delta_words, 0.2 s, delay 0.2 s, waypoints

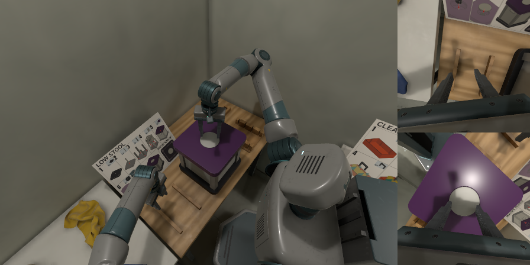R 17 726 557, 0 100 0, -99 0 17, 68. L -219 878 298, 1 100 0, 34 0 94, 60. Base. Camera 1018, -4 79 62, 100 5 0

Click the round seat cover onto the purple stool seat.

R right 59 up 39 away 72 tipaway 0 open 32 L right 2 up 1 near 1 tipaway 0 B500499500
